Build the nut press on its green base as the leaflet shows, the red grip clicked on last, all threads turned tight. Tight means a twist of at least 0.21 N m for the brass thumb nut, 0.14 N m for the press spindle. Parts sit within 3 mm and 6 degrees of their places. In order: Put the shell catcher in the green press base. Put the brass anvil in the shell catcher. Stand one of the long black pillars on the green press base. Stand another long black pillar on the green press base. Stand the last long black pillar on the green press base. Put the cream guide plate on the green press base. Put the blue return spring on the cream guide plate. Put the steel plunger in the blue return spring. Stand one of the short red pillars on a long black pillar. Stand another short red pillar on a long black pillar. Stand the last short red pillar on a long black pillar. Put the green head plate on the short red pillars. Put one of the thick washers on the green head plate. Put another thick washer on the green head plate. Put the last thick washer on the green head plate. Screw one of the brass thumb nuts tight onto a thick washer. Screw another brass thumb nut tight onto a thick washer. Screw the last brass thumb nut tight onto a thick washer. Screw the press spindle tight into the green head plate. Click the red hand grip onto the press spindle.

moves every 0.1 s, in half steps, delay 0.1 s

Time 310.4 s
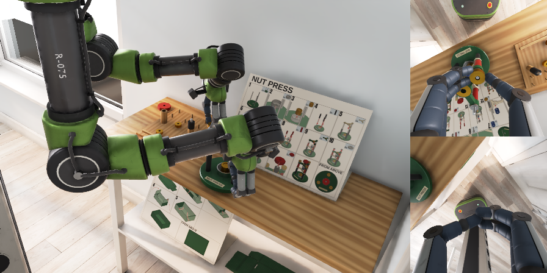C532 R532646420500600501524500403000t500496628i512504630m488505630e452597383 L518640488500600500461500592021t500519646i512482647m488479647e439588476

L498500500500542500500t500489495i500508496m500509497
L498500500498576500500m500508497
L498498500498602500500i500508498
L498498500500614498500t500488496i500508498m500508498
L498496500500620498500t500487495i500509497m500509497
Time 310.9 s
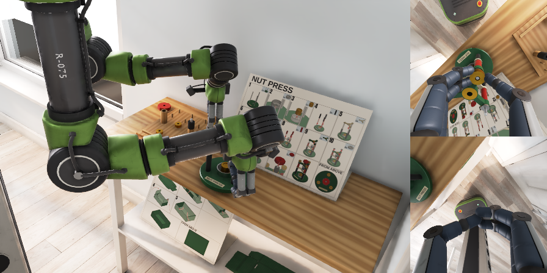C532 R532646420500600500524500403000t500496628i512504630m488505630e452597383 L518640488499600499503501600018t500518644i512484646m488482646e431591477

L498498500500620498500t500485494i500510496m500510497
L498498498500622498500
L498498498500620498500
L498496498500620498500
L498496498500616498500
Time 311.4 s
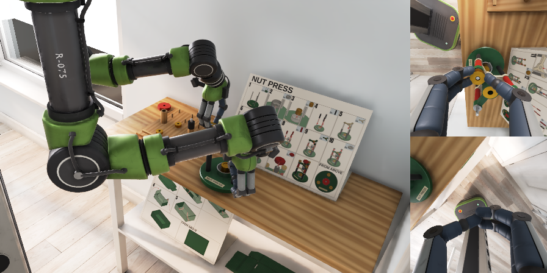C532 R532646420500600500524500403000t500496628i512504630m488505630e452597383 L519641488499600500577501563017t500518644i512485646m488483646e419595479

L498496498501586496500
L498496498499550496500
hold
hold
hold
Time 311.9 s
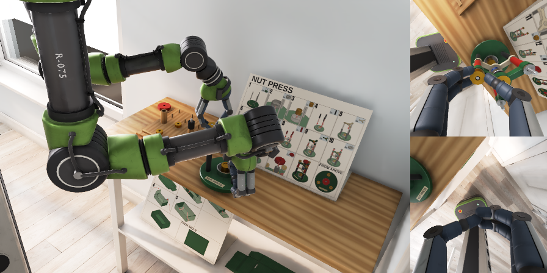C532 R532646420500600500524500403000t500496628i512504630m488505630e452597383 L519640488500600500598500522017t500518644i512484646m488483646e416595480

L496496499500500500500
hold
hold
L496498499500494500500t500491497i500506498m500506498
L496498499500482500500t500498500i500501500m500501500
L496498499500452500500t500501500i500499500m500499500
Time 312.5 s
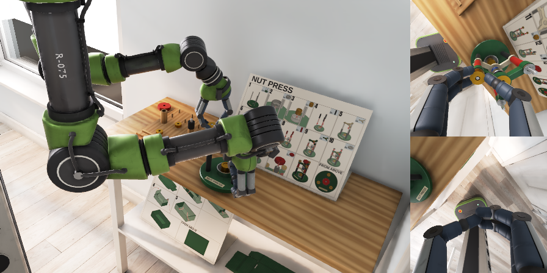C532 R532646420500600500524500403000t500496628i512504630m488505630e452597383 L519640488500600500597500523017t500518645i512484646m488483646e416595480

L496498499500418500500t500502500i500497500m500497500
L496498499500394500500
L498498502500384500500
L498498502500380500500t500499499
L498498502502380500500
